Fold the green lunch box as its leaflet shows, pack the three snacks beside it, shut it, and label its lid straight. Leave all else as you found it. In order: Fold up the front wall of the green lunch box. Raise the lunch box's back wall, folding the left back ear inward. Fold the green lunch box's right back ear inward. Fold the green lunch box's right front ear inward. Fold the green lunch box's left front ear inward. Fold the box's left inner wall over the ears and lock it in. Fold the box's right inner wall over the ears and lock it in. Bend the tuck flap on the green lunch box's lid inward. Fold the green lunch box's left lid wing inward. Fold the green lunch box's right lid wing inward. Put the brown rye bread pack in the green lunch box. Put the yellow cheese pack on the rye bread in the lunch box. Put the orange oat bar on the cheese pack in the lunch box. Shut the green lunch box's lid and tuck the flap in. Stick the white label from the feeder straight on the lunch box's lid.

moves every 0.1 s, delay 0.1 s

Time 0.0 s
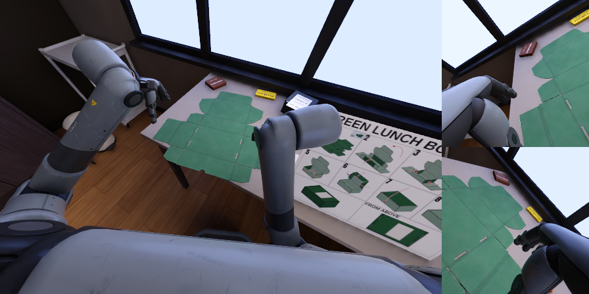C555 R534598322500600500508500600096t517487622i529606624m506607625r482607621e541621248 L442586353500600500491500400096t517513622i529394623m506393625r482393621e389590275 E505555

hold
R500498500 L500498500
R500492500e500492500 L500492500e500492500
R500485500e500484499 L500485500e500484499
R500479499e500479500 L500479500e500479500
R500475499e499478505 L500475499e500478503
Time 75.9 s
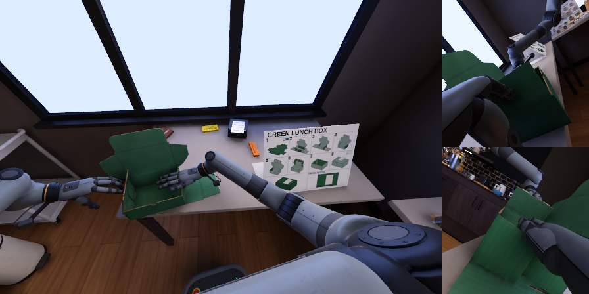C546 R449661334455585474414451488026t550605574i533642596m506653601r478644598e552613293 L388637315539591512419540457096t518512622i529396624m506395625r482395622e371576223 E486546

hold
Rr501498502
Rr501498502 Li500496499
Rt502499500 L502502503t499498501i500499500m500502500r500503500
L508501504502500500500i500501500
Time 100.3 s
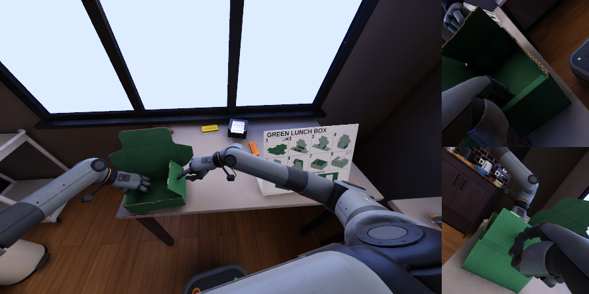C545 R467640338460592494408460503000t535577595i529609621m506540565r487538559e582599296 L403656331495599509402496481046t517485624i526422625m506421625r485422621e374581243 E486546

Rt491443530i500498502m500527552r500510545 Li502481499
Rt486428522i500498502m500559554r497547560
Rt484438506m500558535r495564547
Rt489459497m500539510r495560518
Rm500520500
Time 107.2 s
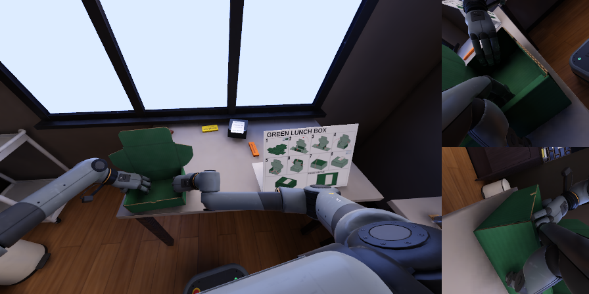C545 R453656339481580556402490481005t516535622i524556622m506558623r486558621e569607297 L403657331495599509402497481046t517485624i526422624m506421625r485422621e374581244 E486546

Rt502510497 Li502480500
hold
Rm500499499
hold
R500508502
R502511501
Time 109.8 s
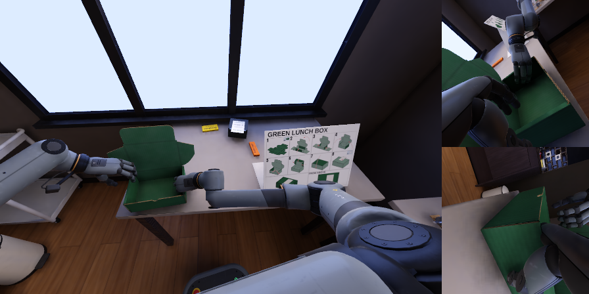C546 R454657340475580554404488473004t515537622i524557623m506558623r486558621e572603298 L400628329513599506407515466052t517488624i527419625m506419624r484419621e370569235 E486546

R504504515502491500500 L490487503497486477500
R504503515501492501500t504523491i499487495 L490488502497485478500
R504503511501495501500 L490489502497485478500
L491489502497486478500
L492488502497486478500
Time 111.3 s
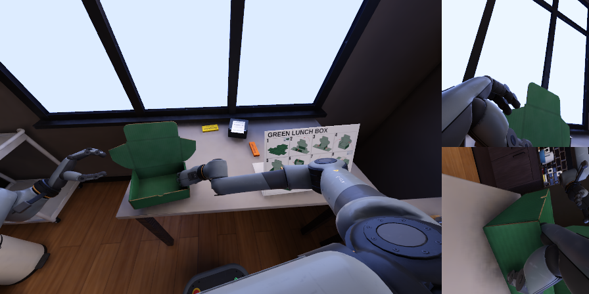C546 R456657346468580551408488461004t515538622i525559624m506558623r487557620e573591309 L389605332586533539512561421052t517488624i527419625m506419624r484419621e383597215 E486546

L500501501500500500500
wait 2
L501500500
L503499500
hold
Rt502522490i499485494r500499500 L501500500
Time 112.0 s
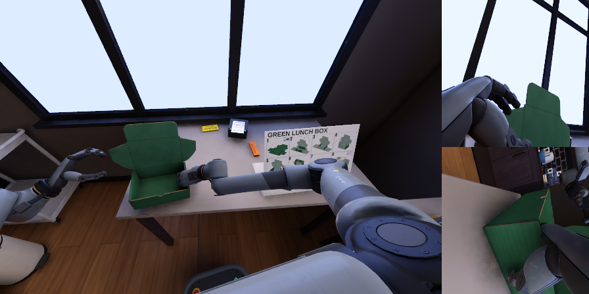C546 R456657346468580551408488461004t515538622i525558624m506558623r487557620e573591309 L389605332586533539512561421052t517488624i527419625m506419624r484419621e383597215 E486546

hold
hold
R502503501502498498500
R503503500503497496500t502519492i499488495
R503503499503497496500t501516494i499489496m500496499
R504503498503497496500t501515495i499490497m500497499
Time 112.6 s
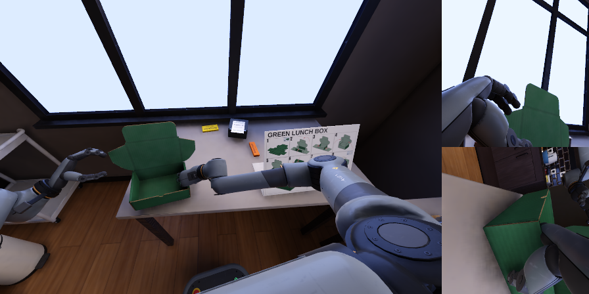C546 R456657345470580551409492460004t514538622i525559624m506558623r487557621e572588310 L389605331586533539512561421052t517488624i527419625m506419624r484419621e383597214 E486546

R504503497503497496500t501513495i499490496
R504503498503497496500t500510496i499492497m500498499r500499500
R504501499t500504499i500497499m500499500r500499500
R503499500t500499500i500501500m500501500r500501500
R501498500501499500500i500502500m500502500r500502500
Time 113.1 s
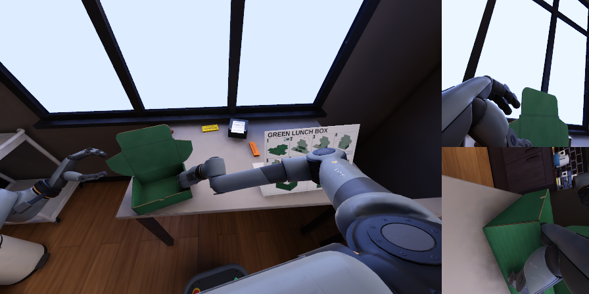C546 R458657344474581552410499456006t514536622i525559624m506558624r487557621e571584313 L389605332586533539512561421052t517488624i527419625m506419624r484419621e383597214 E486546

R501494499i500501500m500501500r500501500
R501482497i500501500m500501500r500501500
R501470494500501501500t500498500i500503500m500503500r500503500
R501467492497505500500t501489500i501509500m500509500r499510500
R499469491494510499500t502493500i500504500m500504500r499506500
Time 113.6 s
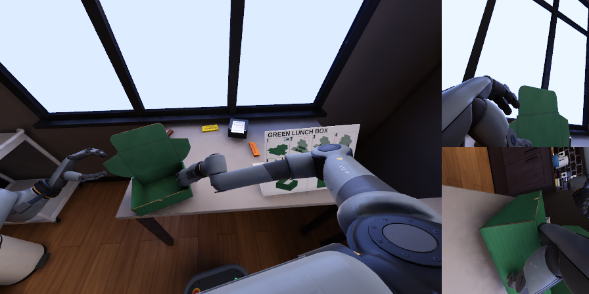C546 R458649343474581553410499456010t514535623i525561624m506560624r486559621e574581314 L389605331586533539512560421052t517488624i527419625m506419624r484419621e383597214 E486546

R497471492492513499500t502491501i501507501m500507501r499509500
R496474492491513499500t502497501r500504500
R489481493490513500500t501495501i501506501m500506501r499506500
R482488494489513501500t501499500i500501500m500502500r500501500
R476494494489513502500t500499500
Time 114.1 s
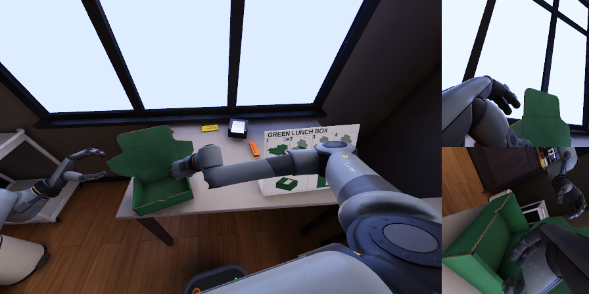C546 R456635339486589544403496478029t516524624i526571625m506570625r485570621e573580315 L389605331586533539512561421052t517488624i527419625m506419624r484419621e383597214 E486546

R472498495489512503500t500502500r500498500
R472503496489512503500t500506499i500497499m500499499r500498500
R474509497488512502500t500502500i500497500m500498500
R477517500488511499500t500503500i500498500m500499500r500499500
R481525502489510497500t501506499i500496500m500498500
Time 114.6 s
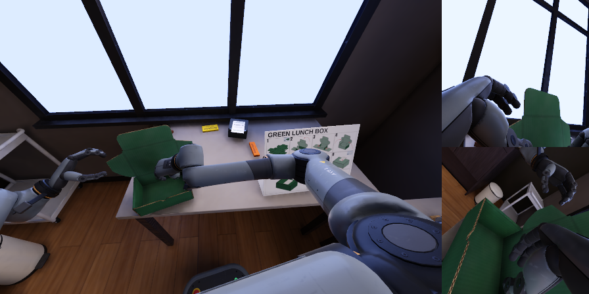C546 R442635336491596526401490503026t517527623i525569624m506570624r485569621e559588315 L389605331586533539512561421052t517488624i527419625m506419624r484419621e383597214 E486546

R484532503490509496500t501500500i500499500m500500501
R488536504491508496500t500497500i500501500m500499500
R493535502494505498500
R498533501i500501500
R501525500
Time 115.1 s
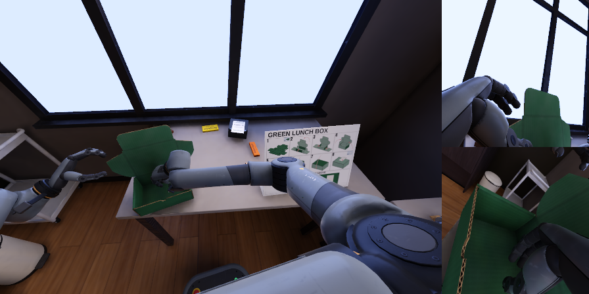C546 R434653336500600508402499520025t517526623i525568625m506568624r485569621e545594312 L389605331586533539512560421052t517488624i527419625m506419624r484419621e383597214 E486546

R501517500
R501509500
R502509500500500499500
R501509501t501503500i500498500m500499500
Rt502509498i500495499m500498499
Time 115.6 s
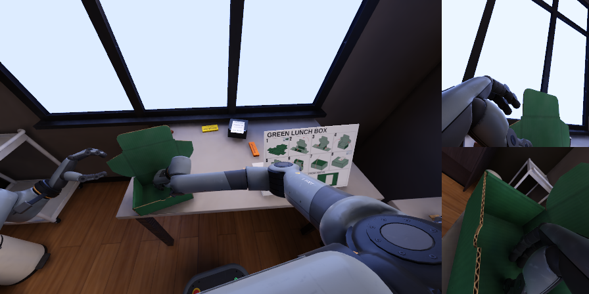C546 R433659337500600509402498520027t516525623i525568624m506568624r485569621e543596311 L389605332586533539512561421052t517488624i527419625m506419624r484419621e382597215 E486546

Rt502515497i499493498m500496499 L499499504
L498492521501500501500e502506519
Rt501507499 L500485538t500501500e502506535
Rt499489503i500504502m500503501 L512487537502501502500t500496500i500503500m500501500e502503531
Rt499486503i501507502 L523493527503501502500t500499500i500502500r500501500e503503519
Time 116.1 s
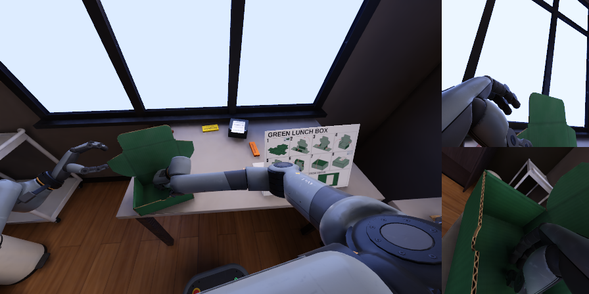C546 R433659337499600509402497520009t518538620i525562622m506564623r485569621e544596310 L389602340586533539512562422052t517488624i527419625m506419624r484419621e384599223 E486546

Rt499483504i501509503 L518498513503500501500t500495500i500503500m500502500
Rt499483503i501510503 L506499504t500501500i500499500m500501500
Rt499483503i501510503 Lt500501500i500499500
Rt499483502 Li500499500
Rt499485502i501509502
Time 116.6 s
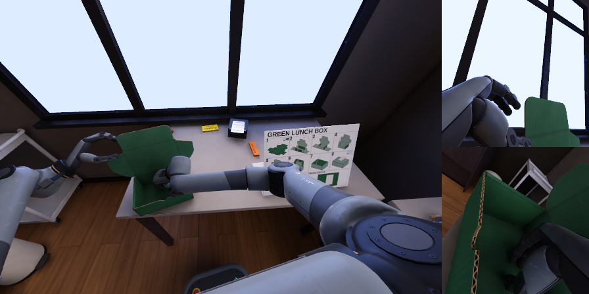C546 R433659337499600509402498520021t517529623i525565624m506568624r485569621e543596311 L396599347585534540510565424048t517486624i527421625m506420625r484420621e384600228 E486546

R500501501500500500500
Rt499489502i501509501
Rt500494501
Rt500498500i500499499
Rt501501500i499494499
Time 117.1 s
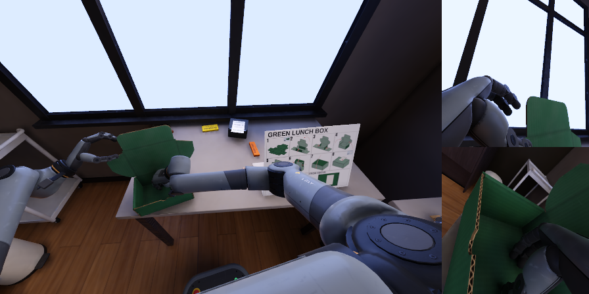C546 R433658336499600509402498520038t516516625i526575626m506568624r485569621e543596310 L396600347585534540510565424049t517486624i527420625m506420625r484420621e385600227 E486546

Rt501503500
Rt501505500i500496499
Rt501506499 L504501502
Rt501507499i500499500 L517500507502501501500
Rt501508499 L526499509505502503500t500499500i500501500r500502500
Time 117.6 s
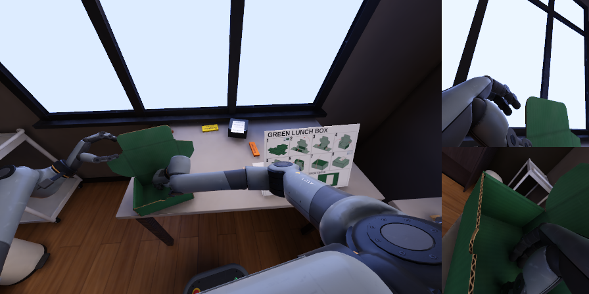C546 R433658336500600509402498520033t516518625i525569624m506568624r485569621e543596310 L396599347585534540510565424049t517486624i527420625m506420625r484420621e385600228 E486546

Rt501508499 L522499506511504506500t500493500i500504500m500502500
Rt501508499 L514500502516506508500t500497500i500503500m500503500r500503500
Rt501507499 L507500498518507509500t500493499i500504500
L504499495520506510500t500501500i500501500e507504513
L505498493520506511500t500501500m500501500r500501500
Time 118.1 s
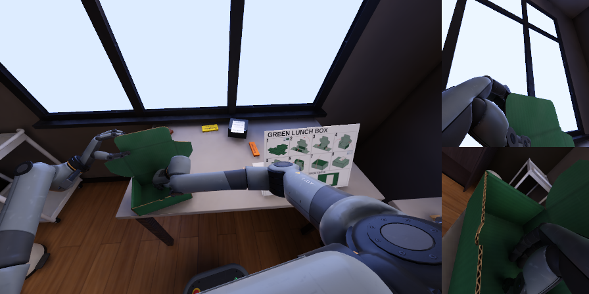C546 R433658336500600509402498520025t517526623i525568625m506568624r485569621e543596310 L406599349585534541496581441042t517482624i526424625m506423624r485422621e390605234 E486546

Rt501502500 L505498492520505511500t499501500m500501500r500501500
L505499491520505511500r500501500
Rt501500500 L505500491520505511500
Rt500498500 L505501492520505511500t497499500i500501500r500501500
Rt500497501 L505501492519505512500t497498500
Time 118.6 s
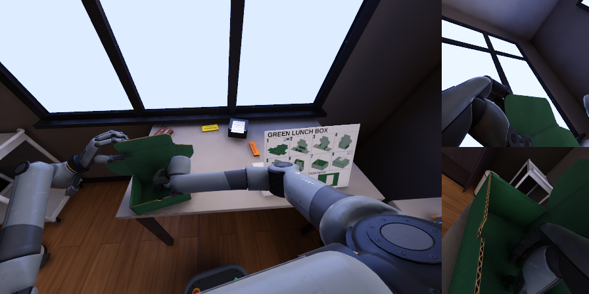C546 R433658336499600509402497520022t517529623i525568625m506568624r485569621e543596310 L408598344582534547474594477042t520483624i526424625m506424624r485424621e393607239 E486546

L505502492519505513500t497492499i500504500m500502500
Rt500497501 L504502492520505513500t497486497i499508498m500504499r500501500
Rt500496501 L504503492520505514500t497484497i499510498m500505499r500504500e498497505
L504504493519505514500t497488498e497496503
Rt500496501 L503504494519504514500t497494499i500505500m500501500r500501500e498497504
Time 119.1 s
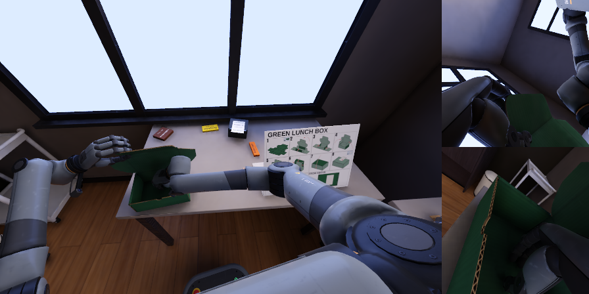C546 R433658336499600509402497520023t517528623i525568625m506568624r485569621e543596310 L410600339578534552453587514033t521477623i526427624m506428624r485425621e395607242 E486546

Rt501496500 L503504495519504514500i500504500r500498500e499498504
Rt501496500 L503505495519504515500t496498499i500503500m500499500r500498500e498497503
L502506497519504515500t496501500i500502500m500499501r500501500e498497502
L501507498518504516500t496503500i500501500m500499501
L501510497517504517500i500503500m500501501r500503500
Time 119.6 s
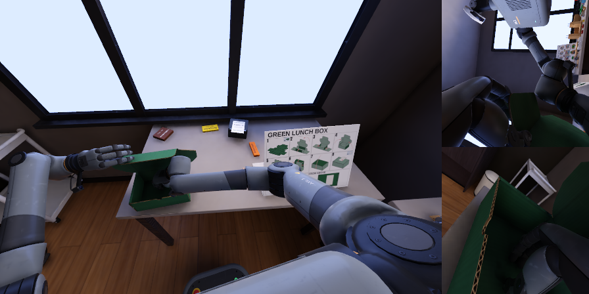C546 R433659336499600509402498520026t516526623i525568625m506568624r485569621e543596310 L411602337574533559436562546033t523477623i526426624m506428624r485426621e394606244 E486546

L502515496517504518500t491495499m500501500r500505500
Rt502496501 L501520497517504520500
Rt503496501 L501523497517505522500
Rt504494502 L502522497513505519500
Rt501500500 L500502500502501505500
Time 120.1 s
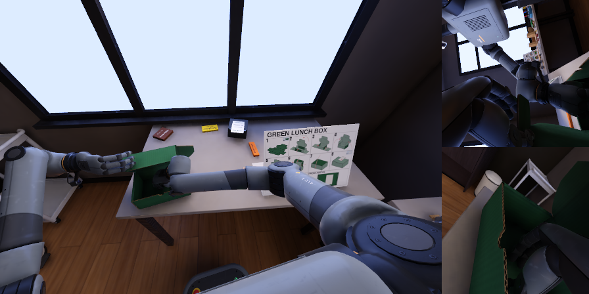C546 R433658337499600509402498520028t517524624i525568625m506568624r485569621e543596310 L411607336568533566427526563032t523477623i526428625m506429624r486432621e393606243 E486546

Rt500502500 L500494499490498493500t496494499i500503499
Rt500503500 L500491500485497487500t497493498m500501499
Rt500503500 L497492500485497487500t498493499
Rt500504500 L489492497487497488500t498497500m500499500r500498500
L480493493490497491500t498502501i500502500r500496500
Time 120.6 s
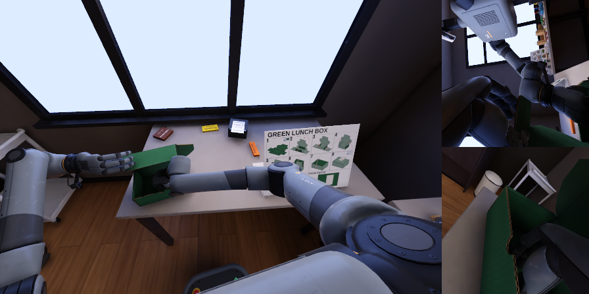C546 R433658336499600509402497520028t517523624i525568625m506568624r485569621e543596310 L411605336570534562429543556029t519474623i526427624m506430624r486432621e394606243 E486546

L470493490494498495500t498506501i500501501m500498501r500496500
Ri500497499 L466494490499499499500e486488499
L474498496505501505500t498503500i500501500e487486504
L484501504510503510500t499500500i500502500m500501500e488484508
L490502509512503512500t500499500r500501500e488482508
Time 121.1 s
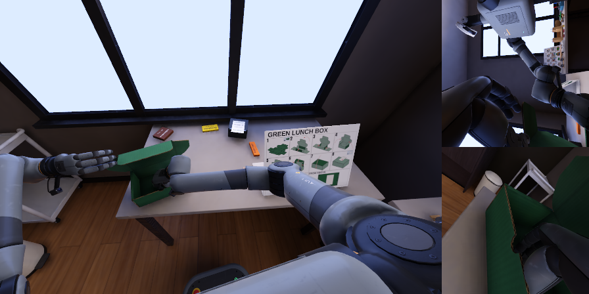C546 R433658337499600509402498520024t517527624i525568624m506568624r485569621e544596311 L397602332571534562431551551034t517479624i526427625m506428625r485428621e389601243 E486546

Rt500499499i500501500 L491503509512503512500i500501500e490483507
L491503507512504512500e493486508
L491503507512504512500t500499500i500501500m500501500r500501500e494488507
Rt500499500 L491502508512503512500r500501500e495490507
Ri500501501 L492506507511503511500t500499500i500502500r500501500e498493506
